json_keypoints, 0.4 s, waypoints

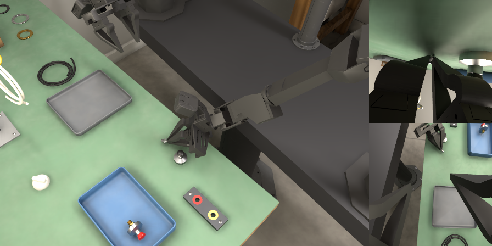R 342 -178 185, -4 60 -80, 91 36 22, 66. L 367 30 16, 59 -51 -62, 66 75 2, 5. Camera 626 416 706, -37 -47 -80, -79 61 1
{"right": {"points": [347.6, -249.4, 281.5, 303.3, -193.5, 175.9, 381.3, -162.5, 194.6]}, "left": {"points": [295.4, 91.0, 90.5, 374.8, 39.2, 16.0, 358.4, 20.7, 15.5]}}

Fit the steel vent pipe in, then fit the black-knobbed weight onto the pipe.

{"right": {"points": [347.4, -249.4, 281.4, 303.1, -193.5, 175.8, 381.1, -162.5, 194.4]}, "left": {"points": [293.7, 117.1, 169.1, 375.1, 79.3, 88.8, 368.6, 61.0, 93.4]}}
